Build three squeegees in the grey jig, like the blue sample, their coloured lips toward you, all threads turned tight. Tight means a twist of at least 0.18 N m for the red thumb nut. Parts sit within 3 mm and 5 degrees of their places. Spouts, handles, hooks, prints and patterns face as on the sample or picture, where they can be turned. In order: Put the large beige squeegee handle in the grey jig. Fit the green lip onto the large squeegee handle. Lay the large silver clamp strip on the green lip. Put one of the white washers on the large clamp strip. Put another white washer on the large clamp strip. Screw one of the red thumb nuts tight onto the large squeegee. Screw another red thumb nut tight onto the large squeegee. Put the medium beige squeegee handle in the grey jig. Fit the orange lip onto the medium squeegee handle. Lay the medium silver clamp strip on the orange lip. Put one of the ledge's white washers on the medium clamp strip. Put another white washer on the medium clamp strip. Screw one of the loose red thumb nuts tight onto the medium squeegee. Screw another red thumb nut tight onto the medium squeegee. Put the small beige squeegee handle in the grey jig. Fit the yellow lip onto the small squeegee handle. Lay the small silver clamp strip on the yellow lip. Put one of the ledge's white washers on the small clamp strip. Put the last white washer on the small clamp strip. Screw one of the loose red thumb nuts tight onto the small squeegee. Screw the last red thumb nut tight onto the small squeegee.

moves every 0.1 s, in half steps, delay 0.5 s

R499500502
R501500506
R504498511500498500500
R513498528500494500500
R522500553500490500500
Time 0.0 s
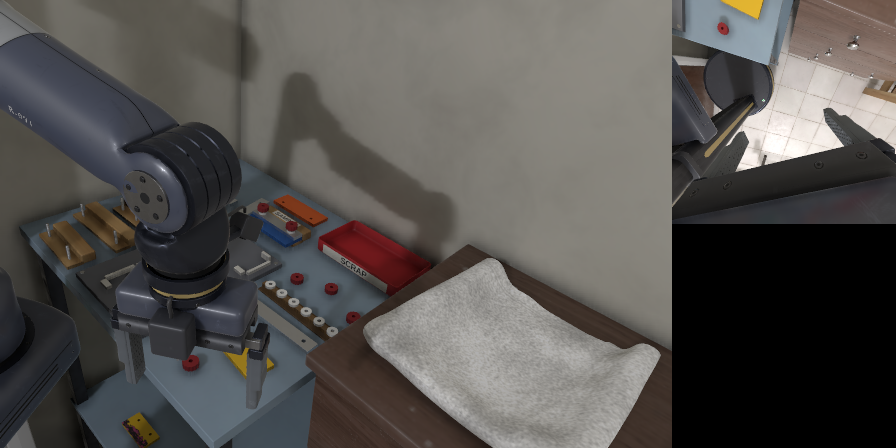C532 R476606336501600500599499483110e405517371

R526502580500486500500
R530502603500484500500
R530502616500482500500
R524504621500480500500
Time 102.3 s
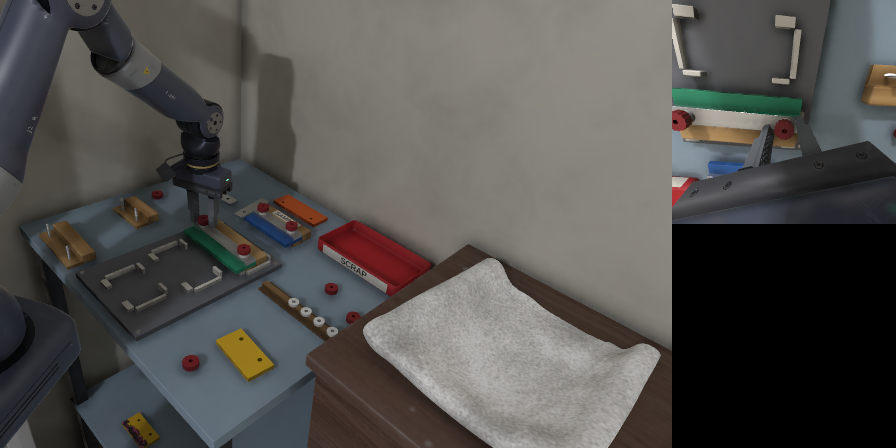C532 R446653482500600500405500531034e414535430

R500498500500422500466
R500500500500462500500
hold
hold
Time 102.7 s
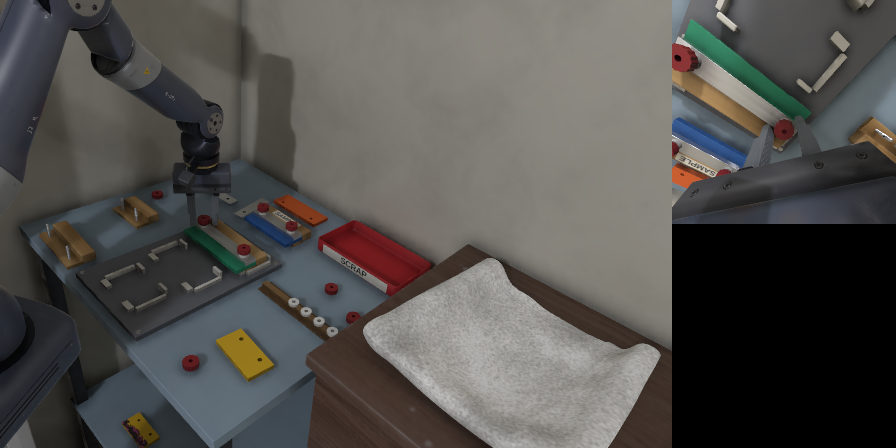C532 R446653482500600500408501462034e414535430

hold
hold
R500500497502512501500
R500500497502536501500
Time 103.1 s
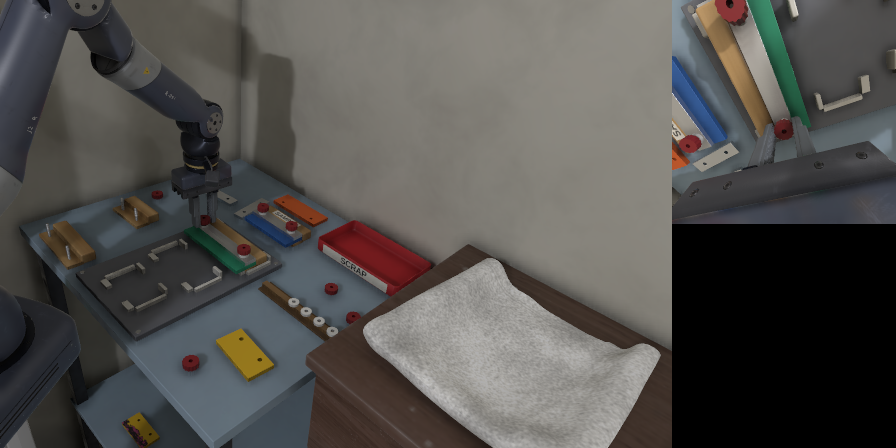C532 R446653482501600500426501432025e414535430

R498500499500552500500
R498500499500558500500
R498500499500548500500
hold
hold
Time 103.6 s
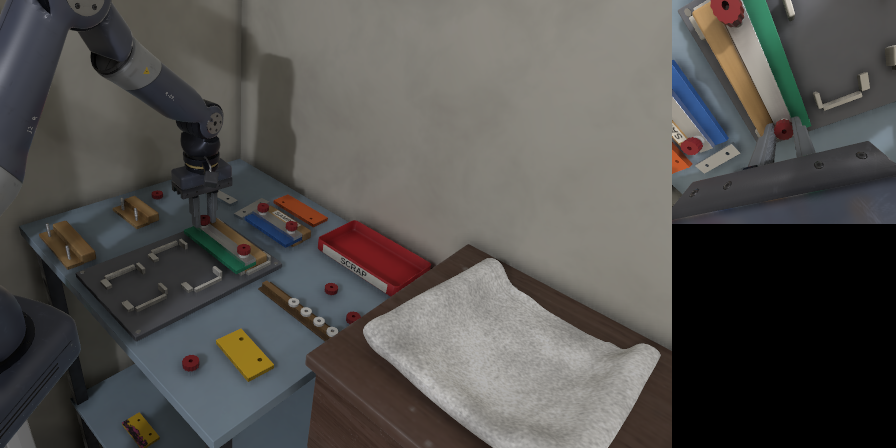C532 R446653482500600501419501441025e414534430

R500498497500502500500
hold
hold
R500500497499536502500
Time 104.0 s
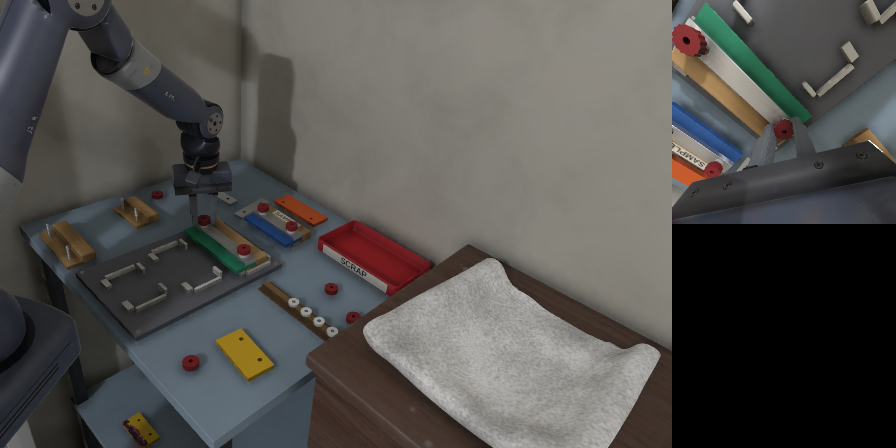C532 R446653482500600501405501468025e414534430

R500500497499570502500
R498498499500582500500
R500498500501576498500
R500498500500548500500
R501498498500518500500
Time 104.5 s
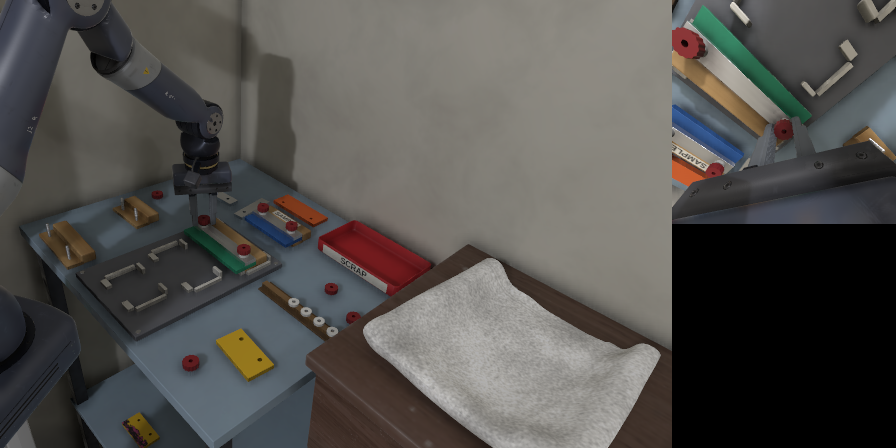C532 R446653482500600501402500478025e414535430

hold
hold
R500498497500502500510
R500498497500502500508
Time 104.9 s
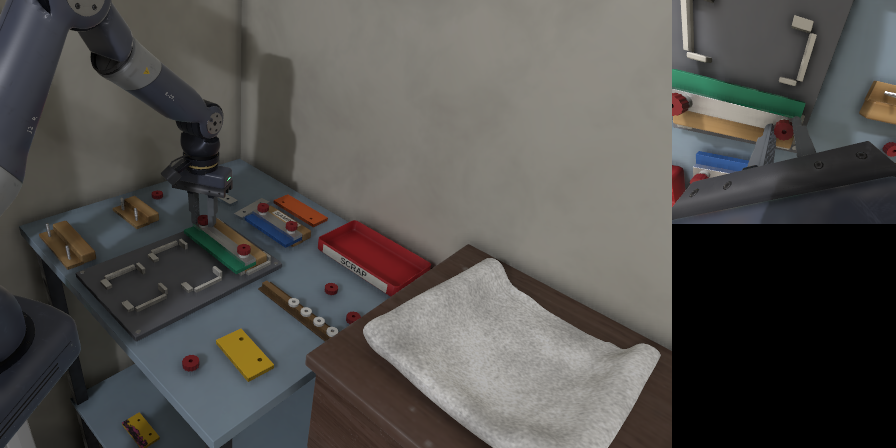C532 R446653482500600500404500527025e414535430

hold
R500500500
R500494500
R498484499
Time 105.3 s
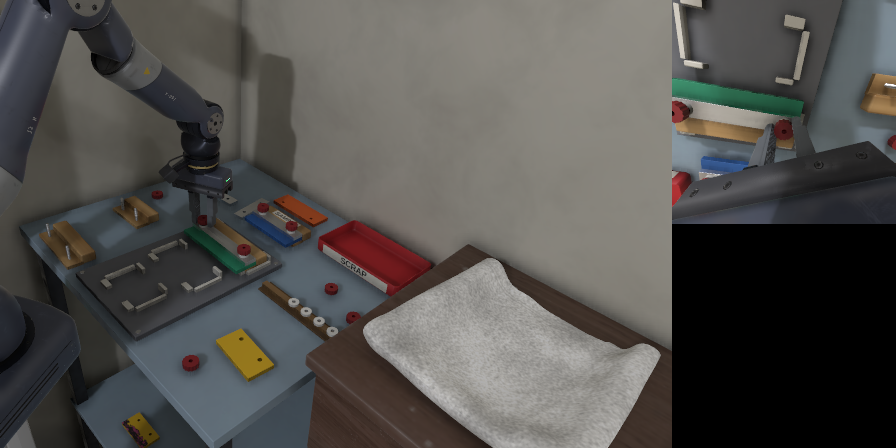C532 R446653482500600501404500529030e414535430

R498472499
R497466498500498500500
R479472494500488500500
R449486487500476500500
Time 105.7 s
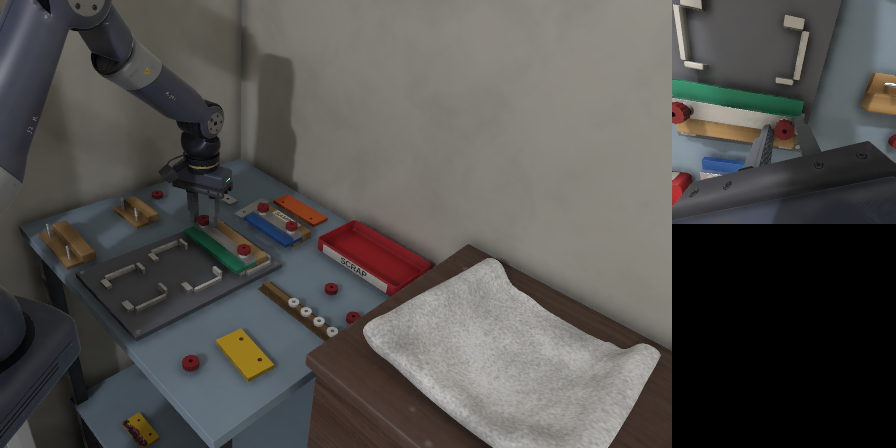C532 R446653482500600500404500529033e414534430

R418496481500460500508
R396498473500448500500
R381498469500440500500
R376500470500438500500
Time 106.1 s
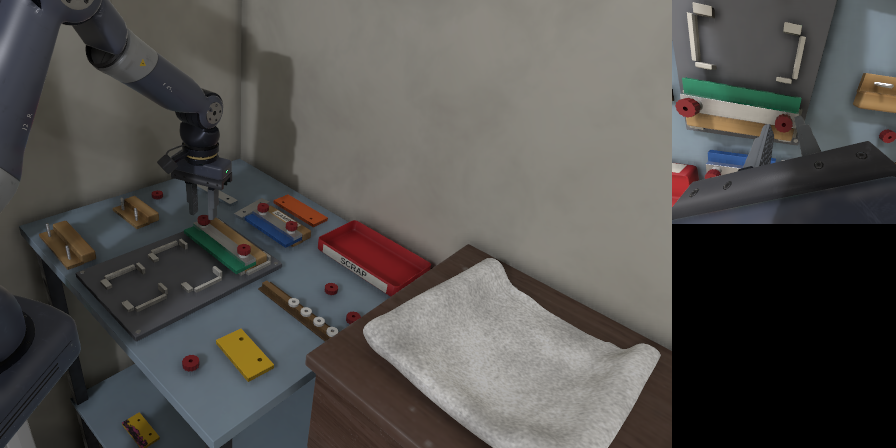C532 R444647481500600500403500526033e411531427

R374502469500438500500
R378506470499438502500
R382516472499440502500
R390530474500446503500
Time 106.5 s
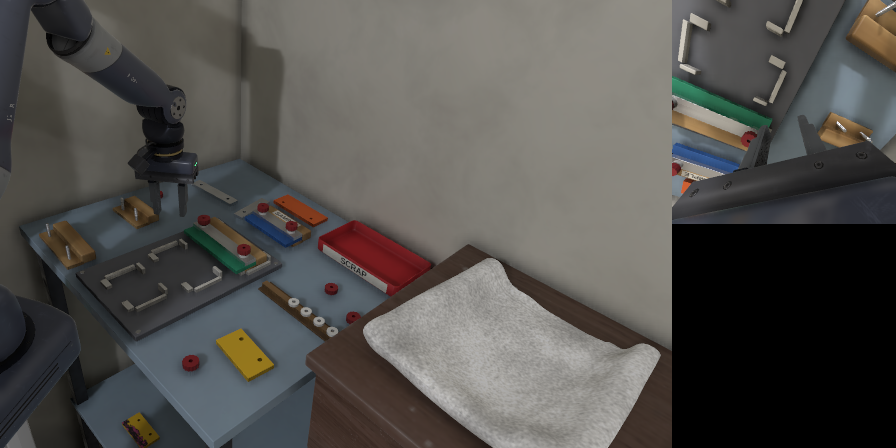C532 R423646476500600500400501490041e401526423

R415532478500458503500
R447520486499474502500
R477506494499488502500
hold
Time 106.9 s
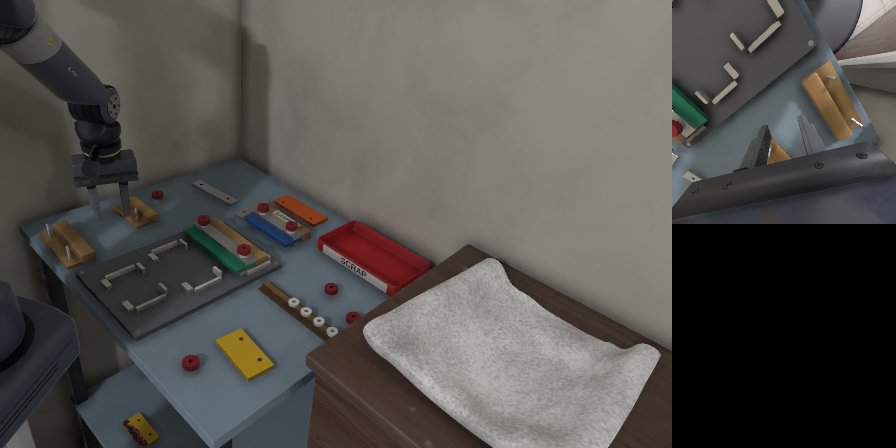C532 R396648470501600500415501447041e389522419

hold
R500500500502500501500
hold
hold
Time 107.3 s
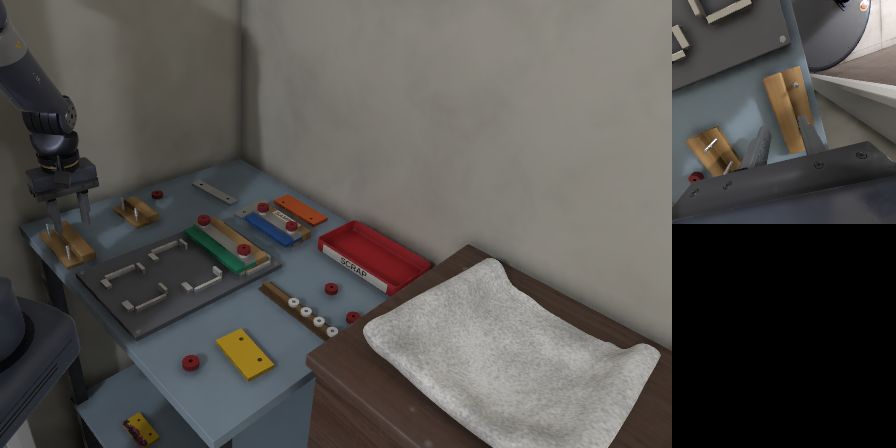C532 R383653467500600500429500429041e383523421

R501502498
R501506498
R501518498
R503526500
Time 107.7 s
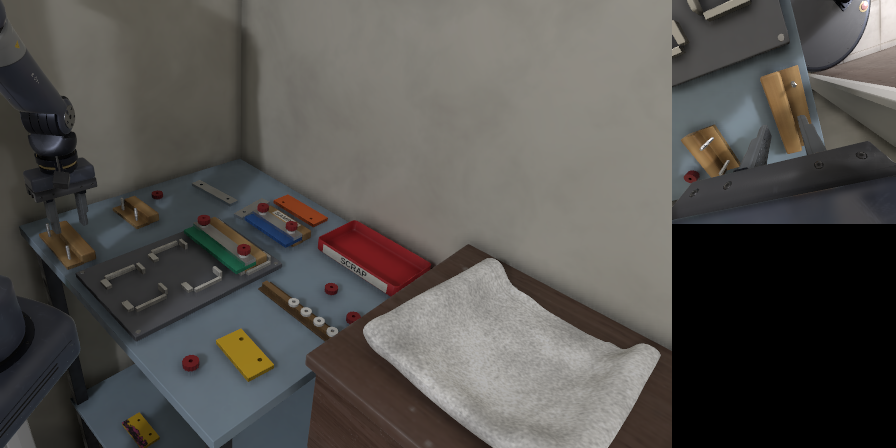C532 R383653467500600500430500429041e383523421

R501532498
R500530500
R500520500
R501510498500498500460
R501504498
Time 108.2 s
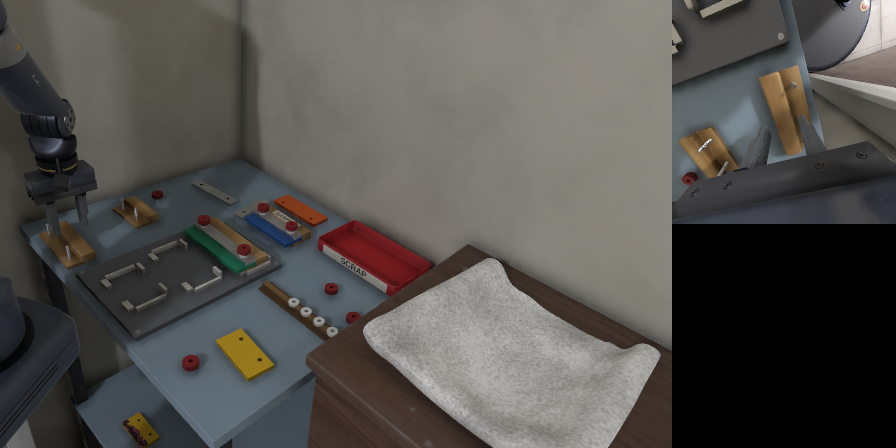C532 R383656467500600500430500429041e383525424

hold
hold
R500498500
R500492500
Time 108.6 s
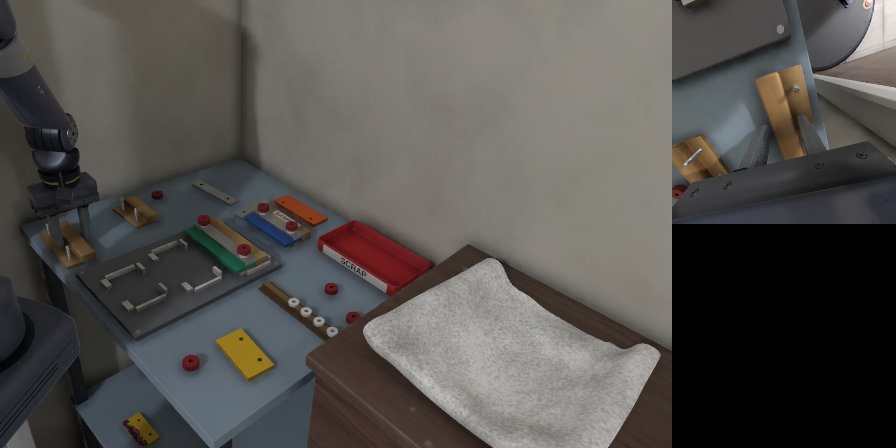C532 R383661467500600500430500429041e383527429

R504482498
R514460496
R529442492
R558438488
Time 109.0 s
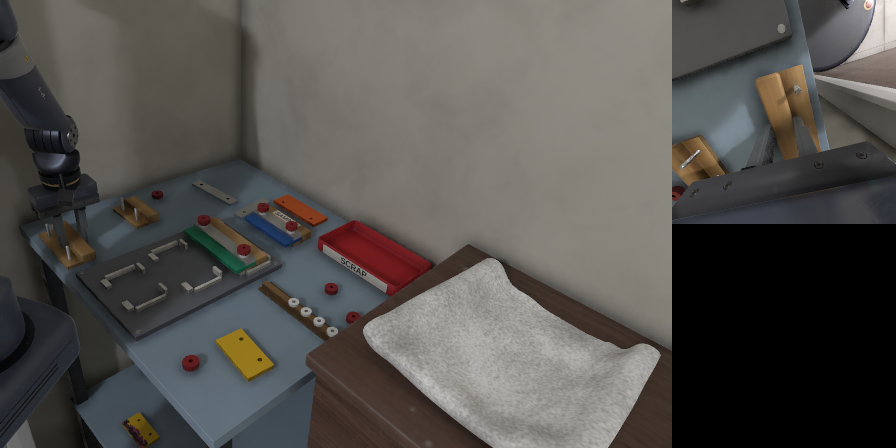C532 R383662467500600500430500428028e383527429

R586446484
R605464481
R613484480
R614496478500498497500
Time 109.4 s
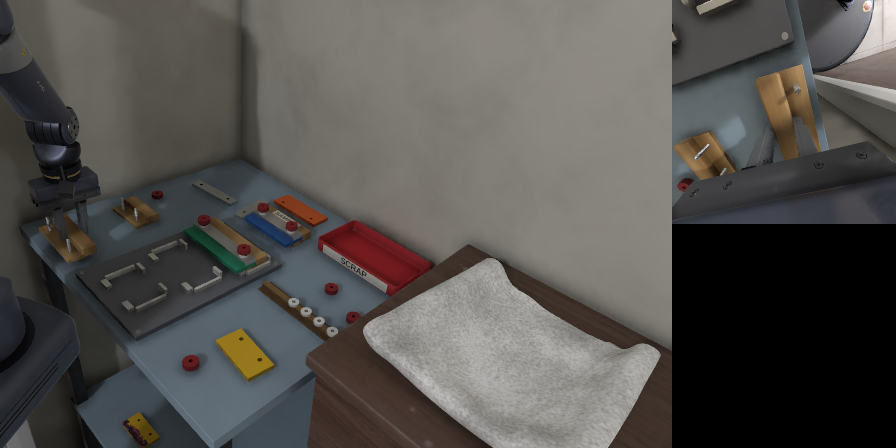C532 R386654467500600501430500428028e385523422

R614502478
R611510479500498500500
R613518480500498500500
R603528480
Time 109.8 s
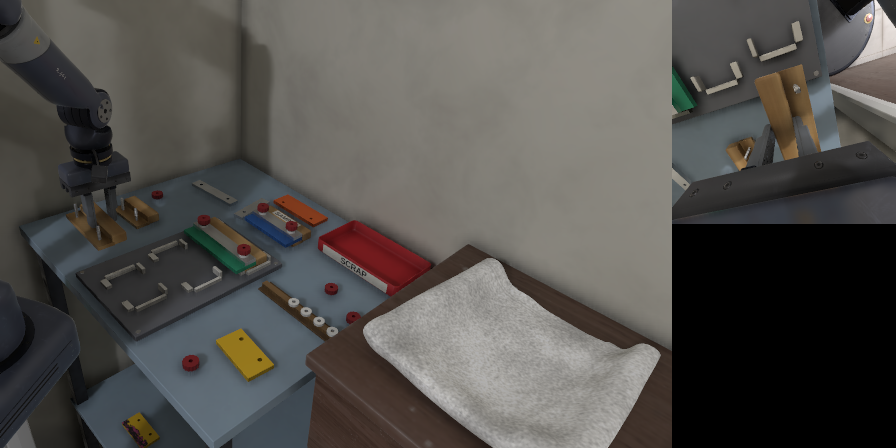C532 R406646463499600501430500428028e393520413

R589532481
R560524489
R532510495
hold
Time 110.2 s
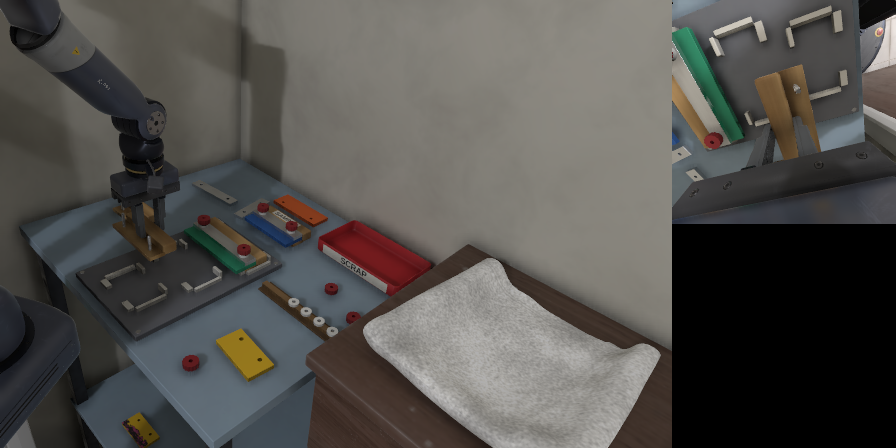C532 R431647459499600501431500427028e404522414

hold
hold
hold
R500504497
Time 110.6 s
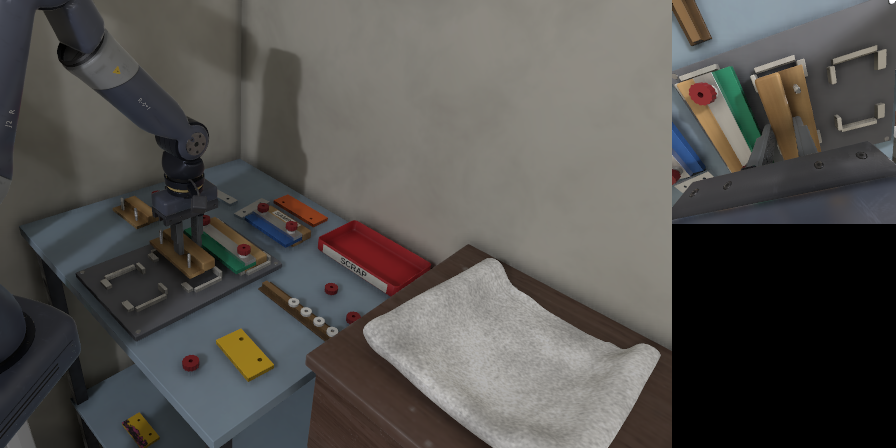C532 R445652456500600501431500427028e413526416

R498510496
R498514496
R498514499
R502510501
R503506502
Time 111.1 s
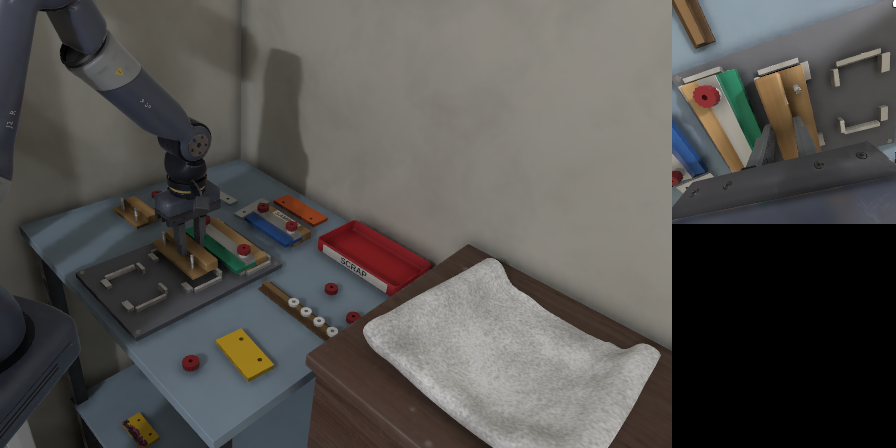C532 R445653456500600501431501427028e413526416

R502506501
R500510500
R498510499
R500510497
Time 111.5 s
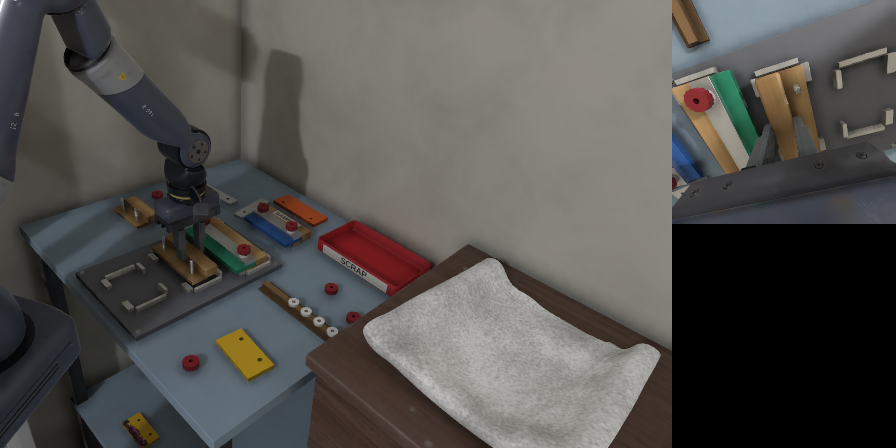C532 R445656456500600501431500427028e414528418

hold
hold
R498500499498500499510
R498500499500500500509
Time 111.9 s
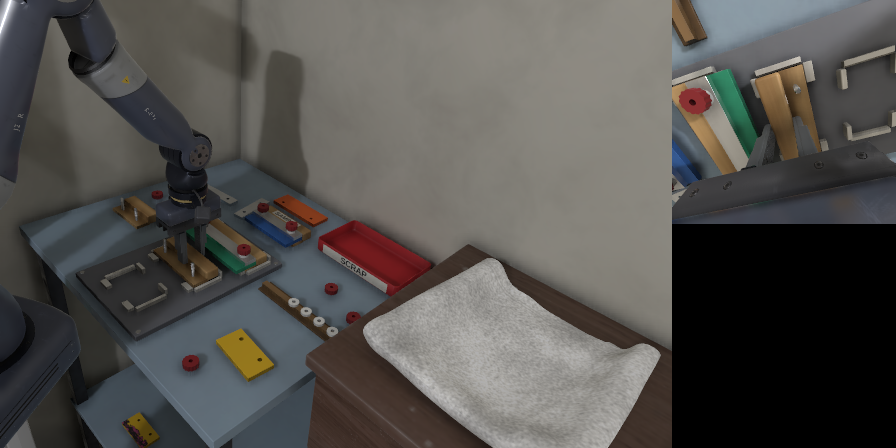C532 R445658456500600501431500427028e415529420

hold
hold
R500498500
R500490500
